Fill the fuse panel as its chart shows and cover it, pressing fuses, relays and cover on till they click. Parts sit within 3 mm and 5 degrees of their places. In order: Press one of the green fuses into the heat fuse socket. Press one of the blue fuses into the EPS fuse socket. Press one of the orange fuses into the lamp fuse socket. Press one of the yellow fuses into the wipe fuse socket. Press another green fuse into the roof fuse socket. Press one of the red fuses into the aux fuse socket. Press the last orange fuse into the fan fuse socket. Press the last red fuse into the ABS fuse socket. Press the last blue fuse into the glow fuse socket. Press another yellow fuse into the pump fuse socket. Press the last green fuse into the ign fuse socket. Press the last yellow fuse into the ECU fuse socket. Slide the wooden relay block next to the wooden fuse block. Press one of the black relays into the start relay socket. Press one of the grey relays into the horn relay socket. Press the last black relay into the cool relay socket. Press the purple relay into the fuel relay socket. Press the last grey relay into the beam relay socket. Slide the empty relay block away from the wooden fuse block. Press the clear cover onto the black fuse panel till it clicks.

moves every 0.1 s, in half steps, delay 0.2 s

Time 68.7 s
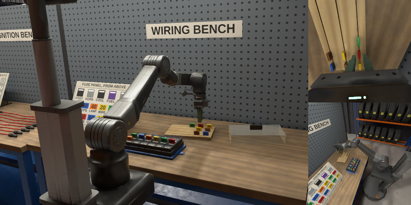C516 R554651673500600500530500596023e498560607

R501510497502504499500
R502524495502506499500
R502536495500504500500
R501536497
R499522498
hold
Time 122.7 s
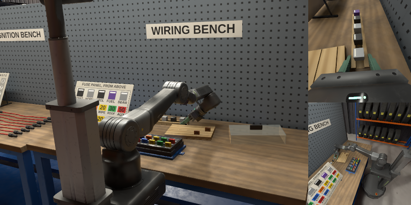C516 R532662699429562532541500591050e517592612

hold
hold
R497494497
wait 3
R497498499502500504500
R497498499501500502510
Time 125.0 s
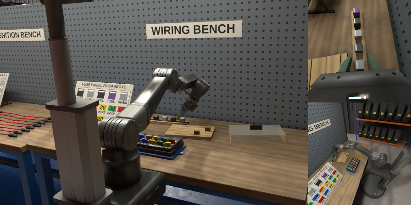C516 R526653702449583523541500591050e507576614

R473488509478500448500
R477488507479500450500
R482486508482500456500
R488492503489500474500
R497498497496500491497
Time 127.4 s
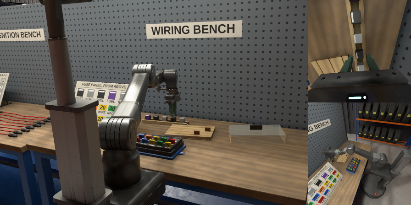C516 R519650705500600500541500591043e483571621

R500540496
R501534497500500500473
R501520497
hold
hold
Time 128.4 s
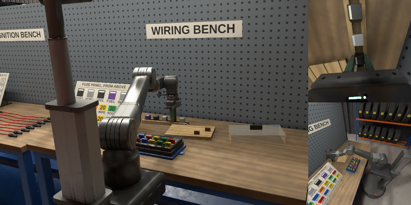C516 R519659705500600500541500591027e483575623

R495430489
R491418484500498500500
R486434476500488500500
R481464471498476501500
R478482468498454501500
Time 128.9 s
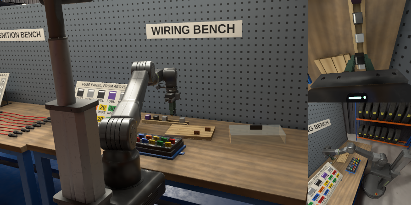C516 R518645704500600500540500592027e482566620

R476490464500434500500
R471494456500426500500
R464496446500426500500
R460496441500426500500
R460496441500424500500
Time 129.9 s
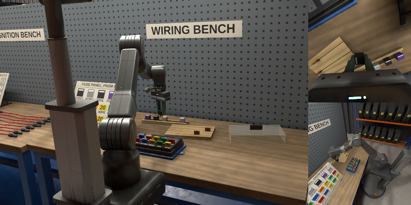C516 R500639679500600500428500569027e472535603

R461498443498426501500
R461496443500424500500
R461496443500424500500
R460496441500424500500
R460498441500424500500
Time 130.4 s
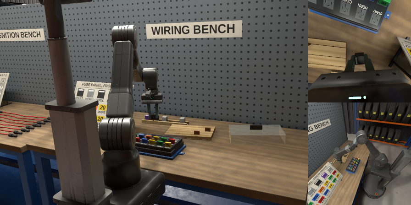C516 R489639663500600500400500504027e466524593

R461498443500424500500
R464496444500426500500
R469498452500426500500
R475502461500430500500
R477510466498452501500
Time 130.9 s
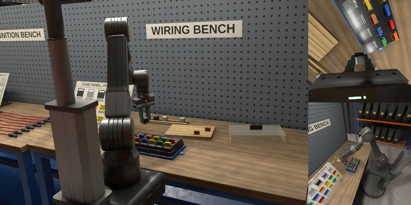C516 R478639648500600500423500436027e461516583

R479520470500478500500
R487532479
R496538491500498500500
R501526497
hold
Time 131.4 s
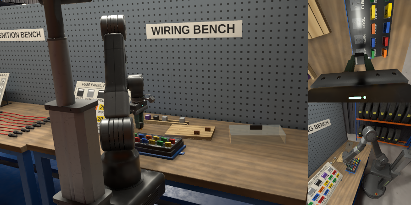C516 R472643639500600500452500412027e458514581

hold
R499498498
hold
hold
hold
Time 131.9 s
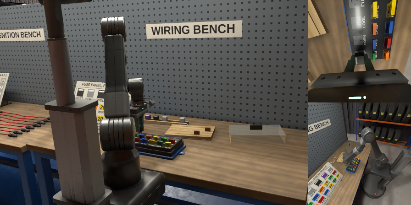C516 R472647639500600500452500412027e458516583

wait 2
R500500500
R500504500
R499508498
R500510496
R500510496
R501514497
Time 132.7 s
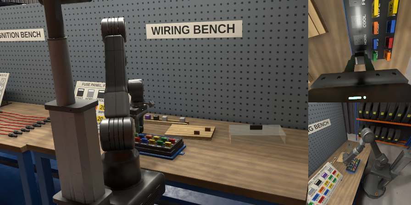C516 R472648640500600500452500412027e458517584

R502518499
R502520499
R502520499
R502516499
R502506499
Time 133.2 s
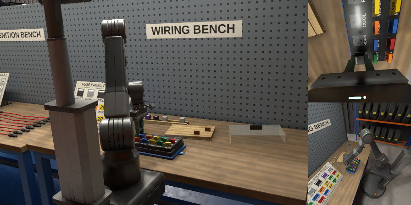C516 R472651640500600500452500412027e458518586

R502498499
R502496499
hold
hold
R502496499502500499513
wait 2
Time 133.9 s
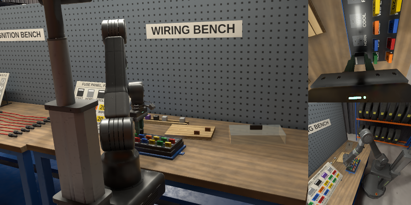C516 R472651640500600500452500412027e458518586

hold
hold
hold
R501486497
R501466497
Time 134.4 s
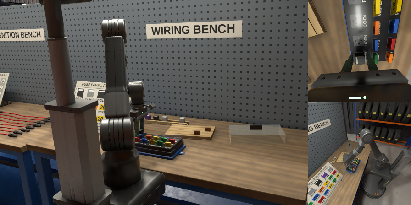C516 R472651640500600500452500412040e458518586

R510456513500500500500
R525460539
R540474566500498500500
R550490579500496500500
R556502583500496500500
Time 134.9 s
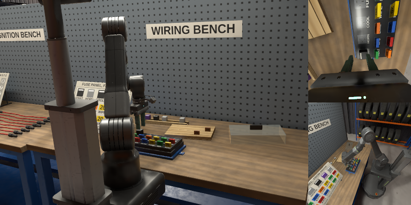C516 R474643644500600500452500412040e459516583

R559504584500496500500
R559502584500496500500
R554502584502496499500
R551502587502496499503
R546502589
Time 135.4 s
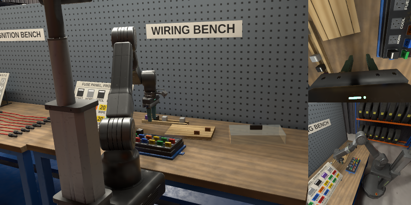C516 R490643668499600499456499410040e467528597

R540502592502498499500
R533502595502496499500
R528504592
R524508588502498499500
R518514575502498499500
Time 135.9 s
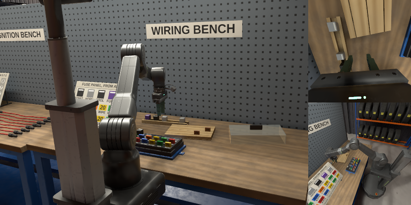C516 R502644693500600500459500409043e473549613

R511526547
R505530522
R502516506
hold
hold
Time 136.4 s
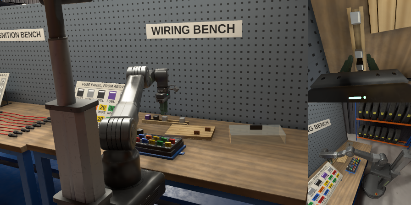C516 R506650710500600500460500408043e476574624

hold
hold
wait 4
R499500498
R499514498
R501530497
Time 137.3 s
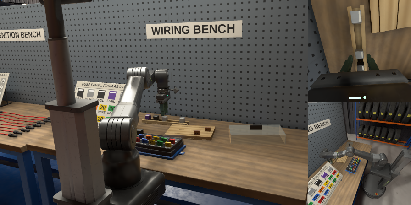C516 R506650711500600500460500408043e476575624

R501538497
R501536497500500500473
R500520496
R501504497
hold
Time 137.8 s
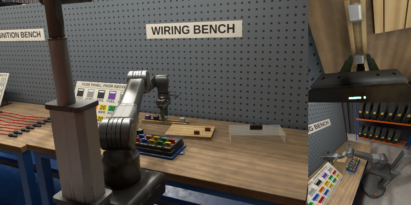C516 R506659711500600500460500408042e476579625

hold
hold
R501494497
R501476497
R500456496
R498432490
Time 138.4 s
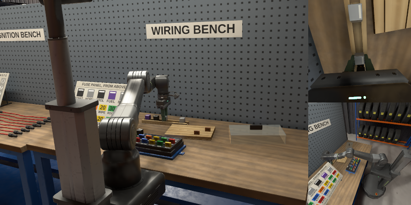C516 R506658711500600500460500408027e476579625

R495420483500502500500
R494434474500510500500
R492460466500520500500
R490480465500542500500
R490488465500562500500
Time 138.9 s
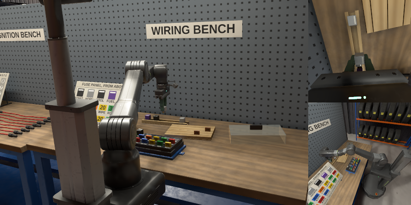C516 R505642707500600500455500411027e475566621

R488494455498570501500
R485496443501574502500
R482496436501574502500
R483496433500574500500
R484496435500574500500
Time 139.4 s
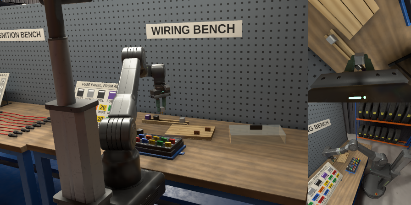C516 R501640695500600501412500453027e473550613

R483496438498574501500
R483496438498574501500
R482498436500572500500
R482496436500572500500
R480496437501574502500
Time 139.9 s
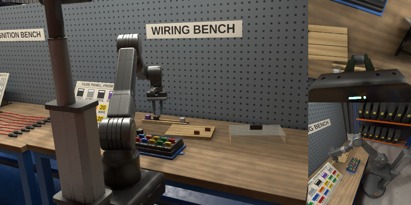C516 R496639678500600500403500522027e470535603

R481496439501574502500
R483496438500574500500
R484496435500574500500
R482498436500574500500
R482498436498574501500
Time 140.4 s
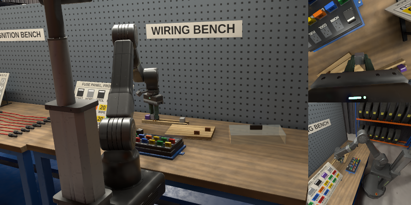C516 R491639661500600500441500580027e467524593

R483498438498574501500
R483496438500574500500
R482496442500574500500
R486498452501572502500
R490502461501568502500
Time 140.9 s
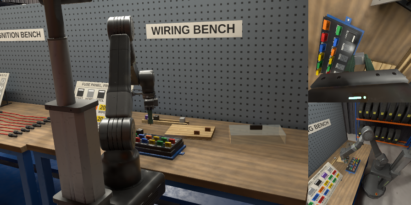C516 R486639644500600500508500600027e465516582

R491512463500544500500
R490522465500518500500
R493532479
R499538492
R499526498
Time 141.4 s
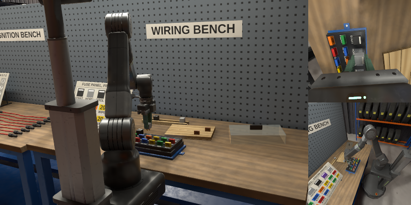C516 R483642634500600500548500588027e463512578

hold
hold
hold
R501502497
R503506497
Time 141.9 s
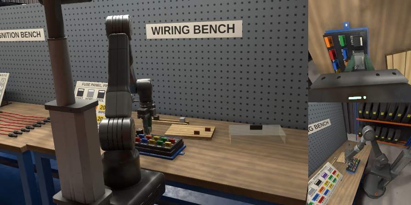C516 R483647634500600500548500588027e463515581

R501508497
R501508497
R501510497
R501514497
R501518497
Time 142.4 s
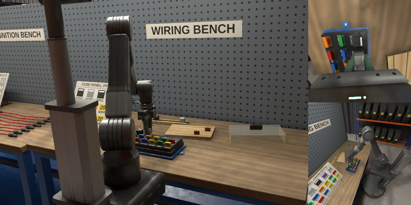C516 R483649633500600500547500588027e464515582

R501520497
R501522497
hold
R501506497
R501498497
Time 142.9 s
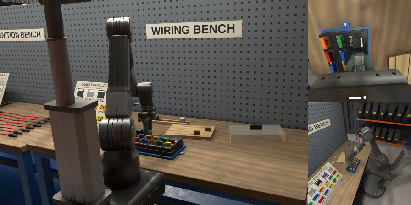C516 R483651633500600500547500588027e464517584

R501496497
hold
hold
R501496497500500500513
hold
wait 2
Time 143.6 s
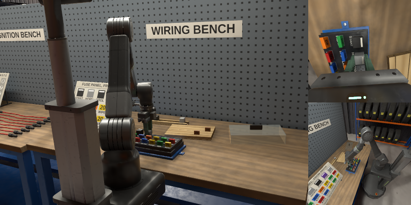C516 R483651633500600500548500588027e464517584

R499488498
R499466498
R503454518
R511458552503500503500
R517474582503498507500
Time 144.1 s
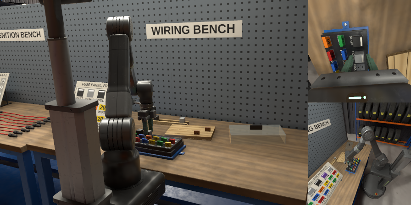C516 R483648634500600500548500588040e464515581

R521492597503496507500
R525502602506496508500
R525502602506496508500
R525500602506496508503
R523502603506496508500
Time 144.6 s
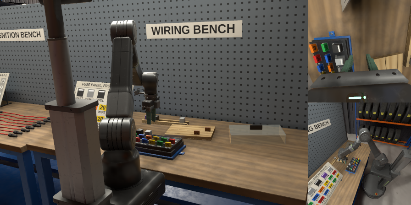C516 R488642656494600503546500589040e468521590

R523502603506498508500
R517502603506498508500
R512500606506496508500
R505500606506496508500
R498504605506498508500
